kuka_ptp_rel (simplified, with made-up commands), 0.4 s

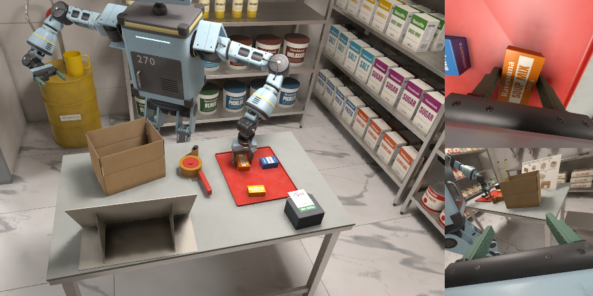R joints 72 103 -110 87 6 83 44, 230 -507 233, 39 91 -17, 92 -39 1, 96. L joints 51 89 -87 109 70 -47 53, 242 511 23, 0 1 -100, 43 -90 -1, 69. Torso joints 510. Base. Camera 1545 739 1124, -76 -20 -61, -30 95 6

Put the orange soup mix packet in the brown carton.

L: GRIP(42.4)
